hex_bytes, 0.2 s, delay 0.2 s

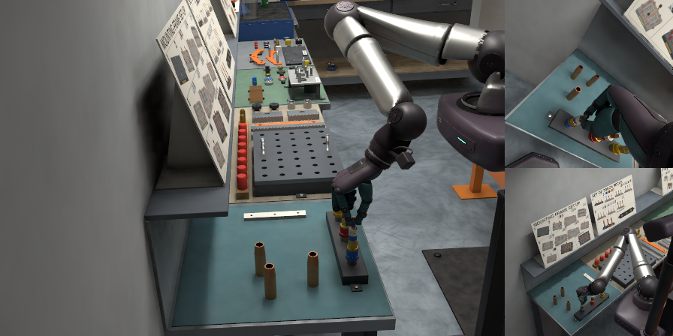R 178 615 964, 4 100 -3, -100 4 -1, 0, tips 15 35 125, 16 54 126, 6 44 73, -10 40 65, -21 39 59. Base. Camera 753, -3 45 89, 100 6 0

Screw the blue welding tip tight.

800800800800800800FFF8008008008008008008008007F18018017F08028077ED800800800
